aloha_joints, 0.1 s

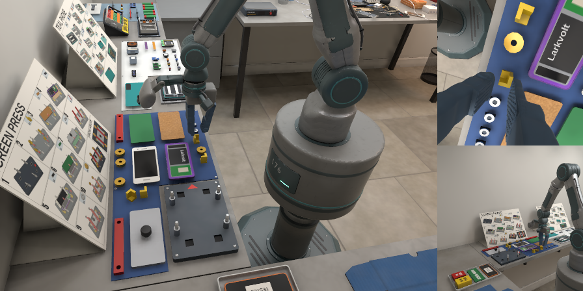R joints 26 20 129 1 31 77, 394 -177 46, 0 1 -100, 97 -25 0, 22. Torso joints 106. Base. Camera 754 540 657, -41 -65 -64, -87 49 6
[0.455, 0.350, 2.255, 0.015, 0.534, 1.352, 0.25, 0.106, 0.000, 0.000, 0.000]

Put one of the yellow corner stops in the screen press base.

[0.453, 0.356, 2.255, 0.002, 0.525, 1.383, 0.25, 0.106, 0.000, 0.000, 0.000]
